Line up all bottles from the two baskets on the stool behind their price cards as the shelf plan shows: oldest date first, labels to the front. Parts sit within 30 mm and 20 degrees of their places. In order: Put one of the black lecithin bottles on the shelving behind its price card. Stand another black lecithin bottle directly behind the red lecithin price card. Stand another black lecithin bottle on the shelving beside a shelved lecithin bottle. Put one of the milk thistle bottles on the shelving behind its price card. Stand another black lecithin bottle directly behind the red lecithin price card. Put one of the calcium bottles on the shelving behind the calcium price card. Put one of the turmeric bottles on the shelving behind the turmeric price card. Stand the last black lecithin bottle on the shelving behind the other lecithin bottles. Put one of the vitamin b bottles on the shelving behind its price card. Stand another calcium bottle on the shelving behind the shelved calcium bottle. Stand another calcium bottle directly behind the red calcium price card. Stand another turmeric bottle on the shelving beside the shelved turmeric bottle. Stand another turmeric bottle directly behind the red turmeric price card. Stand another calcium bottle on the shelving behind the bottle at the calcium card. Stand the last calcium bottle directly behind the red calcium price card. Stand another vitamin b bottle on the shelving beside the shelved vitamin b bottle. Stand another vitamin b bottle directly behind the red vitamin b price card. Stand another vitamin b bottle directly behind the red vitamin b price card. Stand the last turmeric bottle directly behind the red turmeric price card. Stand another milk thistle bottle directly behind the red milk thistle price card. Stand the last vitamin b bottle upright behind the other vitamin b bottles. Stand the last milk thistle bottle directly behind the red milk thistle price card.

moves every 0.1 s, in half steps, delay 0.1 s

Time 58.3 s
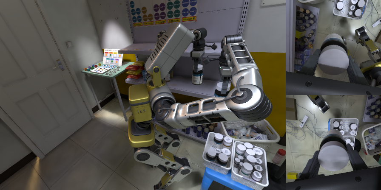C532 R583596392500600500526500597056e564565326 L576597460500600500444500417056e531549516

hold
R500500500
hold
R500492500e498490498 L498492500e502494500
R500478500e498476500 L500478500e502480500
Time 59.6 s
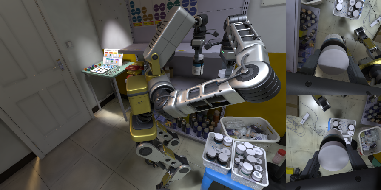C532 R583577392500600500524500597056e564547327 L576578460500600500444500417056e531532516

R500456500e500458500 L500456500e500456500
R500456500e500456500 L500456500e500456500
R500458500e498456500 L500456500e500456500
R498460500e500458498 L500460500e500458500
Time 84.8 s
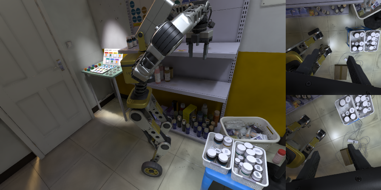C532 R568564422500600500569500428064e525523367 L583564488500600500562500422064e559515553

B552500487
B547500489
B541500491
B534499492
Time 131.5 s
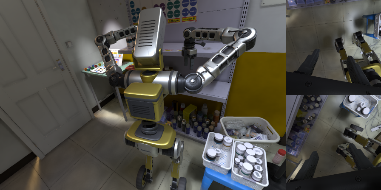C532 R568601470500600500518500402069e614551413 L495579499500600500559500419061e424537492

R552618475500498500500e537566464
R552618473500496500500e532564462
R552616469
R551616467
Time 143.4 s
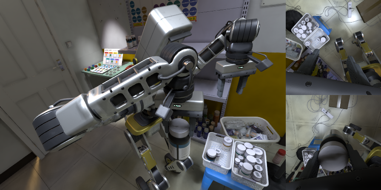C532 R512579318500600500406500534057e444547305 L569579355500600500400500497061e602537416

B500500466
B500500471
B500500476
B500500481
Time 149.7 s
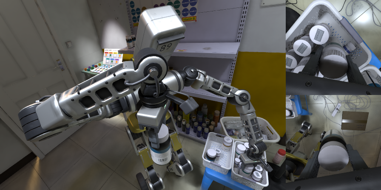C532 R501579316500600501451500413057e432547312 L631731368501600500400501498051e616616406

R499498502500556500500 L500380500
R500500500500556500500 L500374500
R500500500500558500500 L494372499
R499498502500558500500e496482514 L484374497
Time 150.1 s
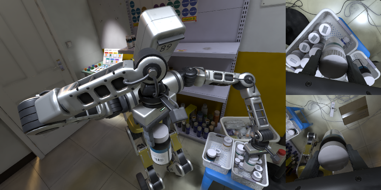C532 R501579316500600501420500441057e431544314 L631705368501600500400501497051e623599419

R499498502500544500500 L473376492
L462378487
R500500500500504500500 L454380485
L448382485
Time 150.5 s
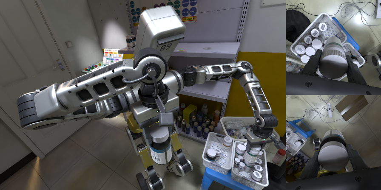C532 R501579317500600501409500458057e431542316 L623679365501600500400501497051e624590429

R500498500 L442386482e501472512
Re500498500 L436390482e500472500
L432390480e500474487
L432392480e501474483
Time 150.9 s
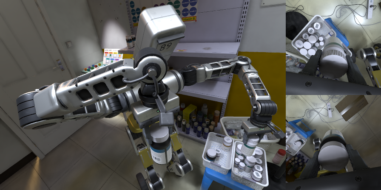C532 R501579317500600501409500458057e431542315 L612658362501600500400501497051e623585431

L432392480
L430392479
L430392479
L430392481
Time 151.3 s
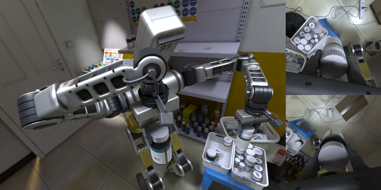C532 R501579316500600500409500457057e431542316 L596632357501600500400501497051e624577423

L430394481e489446447
L430394479e484440444
L430392479e478438443
L432394480e470436445
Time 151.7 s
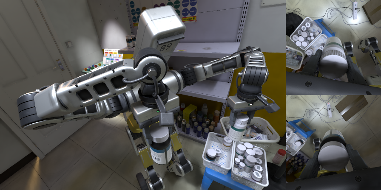C532 R501579316500600501409500457057e431542316 L581609352500600500400500497051e620565412

L432394480e465434447
L432394480e458434448
L436400482e456440453
L441412484e456446462
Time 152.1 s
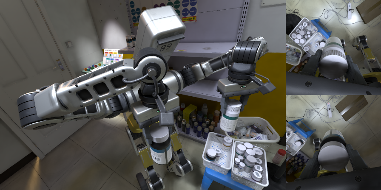C532 R501579316500600500410500457057e431542316 L567587348500600500400500497051e612552400

L458438490
L482472496
L498494499
hold
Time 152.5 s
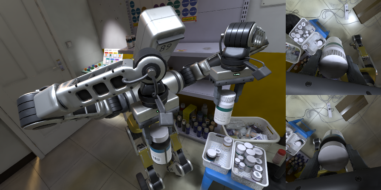C532 R501579316500600500410500457057e431542316 L562579346500600500400500497051e608546397

hold
R498494499 L500496500
R500482500e500480500 L500482500e500482500
R500464500e500462500 L500464500e500464500
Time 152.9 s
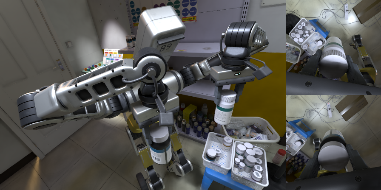C532 R501578316500600501409500457057e431542316 L562578346500600500400500497051e608546397

R499452502e502452501 L499452502e500454500
R499448502e502454501 L499450502e498454499
R500450500e502454501 L500450500e498454499
R500460500e500458500 L500460500e500456500
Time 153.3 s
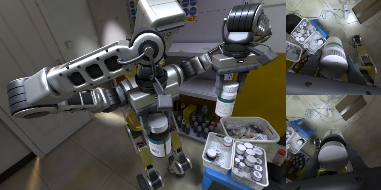C532 R501567316500600500409500457057e431531316 L562567346500600500400500497051e607535397

R500476500e498470499 L500476500e502470501
Le502488501
hold
hold
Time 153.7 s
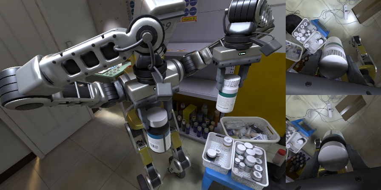C532 R501564316500600501410500457057e431527316 L562564346500600500400500497051e608532397

hold
hold
B499500502
B494500507
B488500515
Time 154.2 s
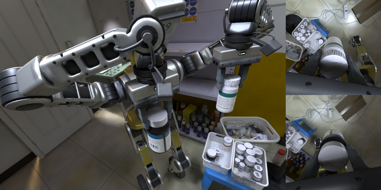C532 R501564317500600501410500457057e431527316 L562564347500600500400500497051e607532399

B481500524
B475499533
R501498503 B469499540
R501498503 B464498547
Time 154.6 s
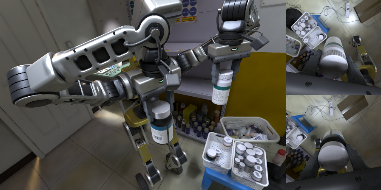C532 R504564325500600501413500450057e434527318 L563564360500600500401500489051e605532411

B459498553
L501498503 B454497560
B449497566
R499498502 B445497571
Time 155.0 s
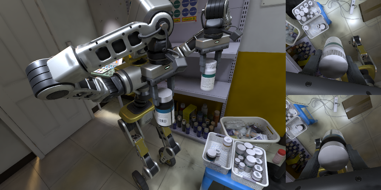C532 R509564347500600501425500434057e442527327 L560564392500600500405500470051e590532454

B443496574
B440496578
B438495581
R498498501 B436495583
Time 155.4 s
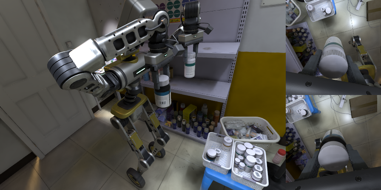C532 R509564374500600501442500419057e448527339 L548564430500600500414500449051e563532496

B436495584
B435495584
B436495583
B437495582
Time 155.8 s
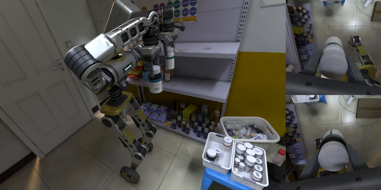C532 R502564402500600500464500407057e451527353 L525564466500600500429500429051e523532534

B439496580
B441496577
B444496573
B448496568
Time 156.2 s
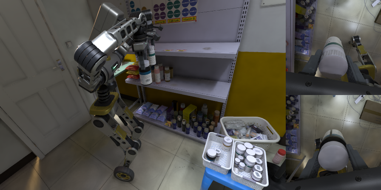C532 R491564423500600500484500401057e452527363 L501564490500600500445500416051e491532554

B452497562
B456498557
B461499551
B467499544
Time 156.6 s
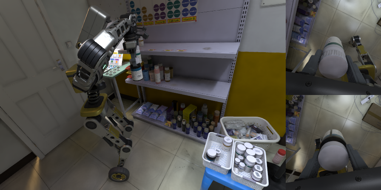C532 R476564441500600500504500400057e450527376 L473564509500600500463500407051e444532571

R502500498 B472499536
B478499528
L500498498 B484500520
R500498498 B491500512
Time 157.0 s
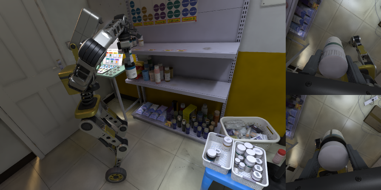C532 R468564447500600500512500401057e448527381 L459564515500600500472500404051e425532574

L502500498
B502500504
L502500498 B505500510
B507500518
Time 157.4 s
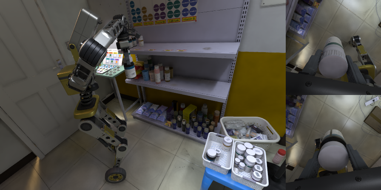C532 R469564449500600500514500401057e450527382 L458564516500600500474500404051e423531575

B509500524
B512501530
B514501536
R502500502 L500500502 B516501542
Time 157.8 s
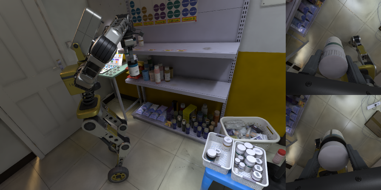C532 R475564458500600500523500403057e462527389 L459564524500600500482500402051e419531579

B519501548
B522501554
B523501559
B525501563
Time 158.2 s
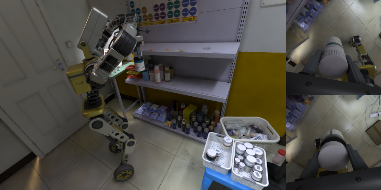C532 R485564475499600500538500407057e482527406 L458564538500600500498500400051e409532586

L497498501 B527501567
R499498502 B529502571
B530502575
B531503578
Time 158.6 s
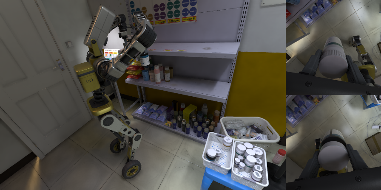C532 R493564501499600500557500418057e505527432 L454564556500600500519500402051e396532593

B532503580
B533503582
B533502584
B533502586
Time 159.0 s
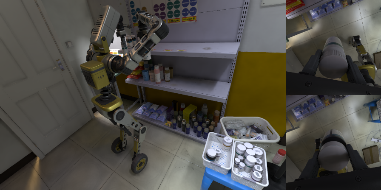C532 R495564531499600500575500434057e524527467 L444564575500600500542500409051e379532597

B534503586
B535503586
B534503585
B533502585
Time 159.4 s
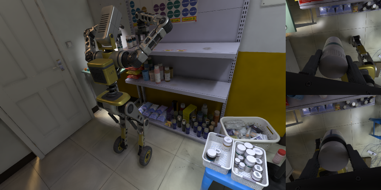C532 R490564563500600500589500455057e534527508 L429564592500600500564500423051e360532597

B533502583
B533502581
B531503578
B530502576
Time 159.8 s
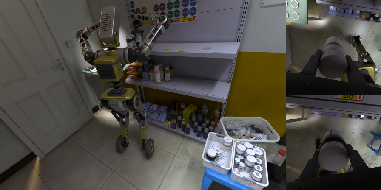C532 R478564591500600499598500478057e533527548 L411564604500600500581500441051e343532592

B529502572
B527502569
B525502564
B524501559
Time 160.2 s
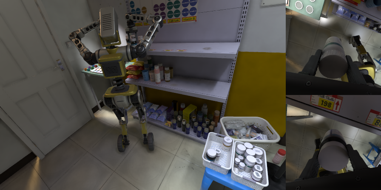C532 R462564611500600499600500499057e525527581 L394564611500600500591500459051e330532585

B522501554
B520501549
B517501544
R500498498 L500498500 B515500538
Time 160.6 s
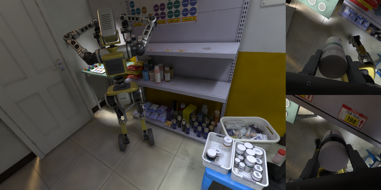C532 R449564623500600499599500512057e517527599 L382564613500600500596500471051e323532580

B512500532
B510500525
B507500518
R502498498 B505500512
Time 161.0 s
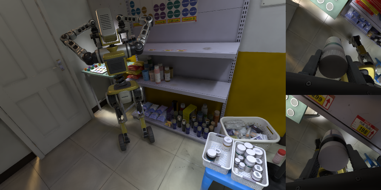C532 R440564630500600499598500522057e508527615 L374564614500600500598500481051e318532575

L502498498
hold
hold
hold
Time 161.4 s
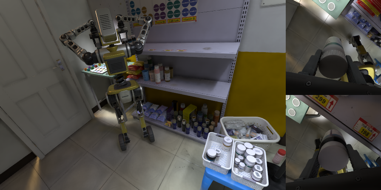C532 R439564630500600500597500522057e508527616 L373564614500600500598500481051e318531574

L500500500
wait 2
R500468510502508500500 L500498500500524500500e501496496
R497434522502516500500 L500498500500548500500e501494494
R495406530507524504500 L500498500500558500500
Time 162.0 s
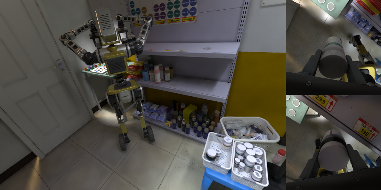C532 R439562631500600500598500520057e507526616 L373564614500600500597500475051e318531574

R496394536513528505500 L500500500500558500500e499506506
R497396549519530508500 L500500500500558500500e500496498
R497410561524530511500 L500498498500558500500
R494432581522530513500 L500498498500558500500
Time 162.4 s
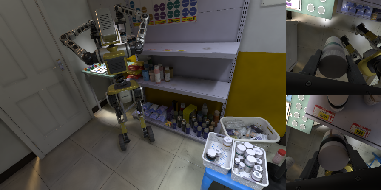C532 R438538641496599511600505498057e499518611 L373564614500600500574500433051e318531574

R488454600516530512500 L500500500500558500500e500500500
R485480613508528510500 L500500502500558500500e502492492
R485498613507528508500 L500498500500554500500
R487518595503524505500 L500498500500536500500
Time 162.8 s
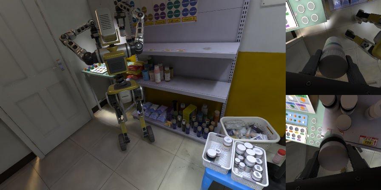C532 R436530662491597521596514478057e486517615 L373564614500600500539500408051e318531574

R490536574499520504500e460516524
R491558551490520500500e468524526
R493578533479520495500e464534533
R490602526473524494500e470544534
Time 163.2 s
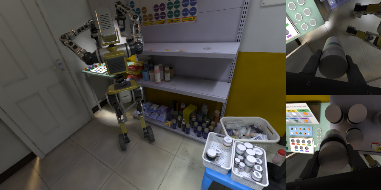C532 R433539676493598517591513462057e477523621 L374564614500600500529500404051e318532575

R491612523475524494500
R495600515481516494500
R496578507489506495500
R500554502
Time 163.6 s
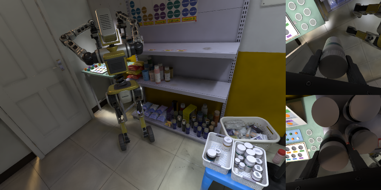C532 R431561681500600501585501448057e475532628 L373564614500600500529500404051e318532575

R500536500498498500500
R500516500
hold
hold
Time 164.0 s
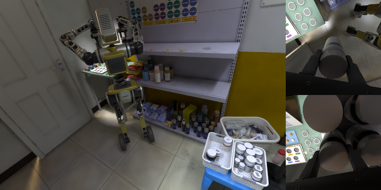C532 R431568681500600500586500449057e477534629 L373564614500600500529500404051e318532575

R500502500500500500510
R500502500500500500508
hold
hold
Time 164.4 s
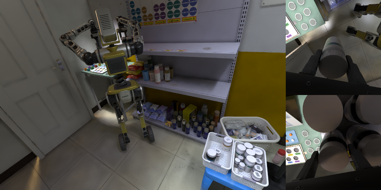C532 R431568681500600500586500449065e477534629 L373564614500600500529500404051e318532575

R500484500 L500500500500478500500
R500454498 L500500500500438500500
R501436488 L500498498500412500500e504476480
R502438472 L500498498500402500500
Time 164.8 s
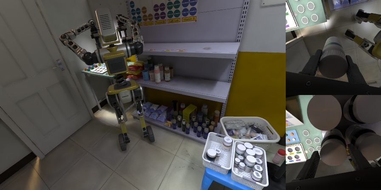C532 R431562680500600500586500449065e475533628 L373564614500600500556500417051e318531574

R507454448e532466476 L500498500500402500500
R513474423e570466472 L500498500502406500500
R515492403e590474471 L500498500502408500500
R514508388e593484469 L502498498500406500500
